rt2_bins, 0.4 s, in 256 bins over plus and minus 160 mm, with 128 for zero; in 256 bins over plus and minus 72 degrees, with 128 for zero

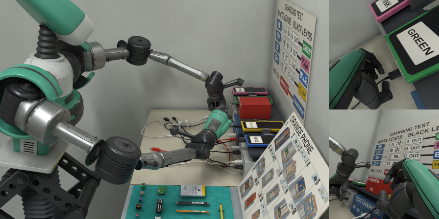R 585 160 150, 24 89 -38, 43 26 86, 6, tips 17 31 106, 18 62 108, 6 43 74, -10 40 66, -21 39 60. L 617 449 37, 18 -4 -98, 3 -100 5, 7, tips 18 -31 107, 18 -63 108, 6 -44 74, -10 -40 66, -22 -39 59. Base. Camera 503 -1185 714, -8 93 -36, 100 8 -2

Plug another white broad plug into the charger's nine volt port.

0 128 128 128 128 128 128 238 128 128 128 128 128 128 128 128 128 128 128 128 128 128 128 92 97 151 127 123 120 236 128 128 128 128 128 128 128 128 128 128 128 128 128 128 128 128 128 128
